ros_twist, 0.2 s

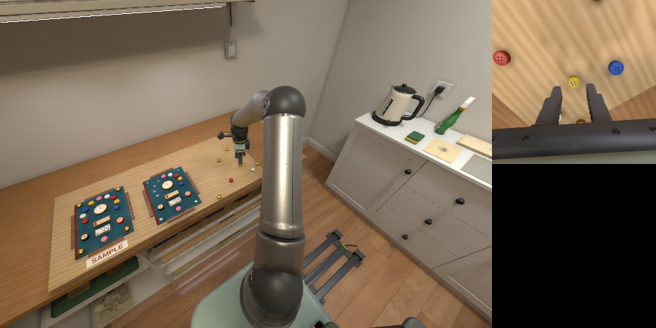R 558 -234 60, 0 0 -100, 86 -51 0, 32. Base. Camera 0 105 699, 58 -39 -72, -56 -83 0

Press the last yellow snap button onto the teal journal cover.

twist: {linear: {x: 0.001, y: 0.001, z: -0.028}, angular: {x: 0.00, y: 0.00, z: 0.00}}
gripper: {position: 0.032}
cmd_vel: {linear: {x: 0.000, y: 0.000}, angular: {z: 0.00}}
